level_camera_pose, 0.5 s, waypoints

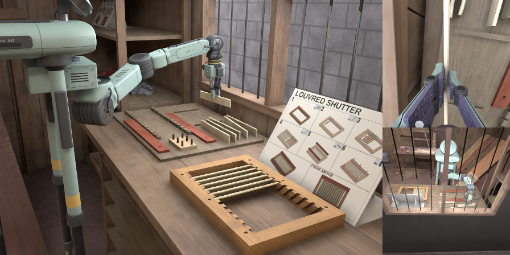R 116 416 1726, 4 100 3, -81 5 -58, 6. Base. Camera 541, 0 32 95, 100 -1 0
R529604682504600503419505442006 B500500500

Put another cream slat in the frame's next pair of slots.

R529604681504600503419505442000 B501420500
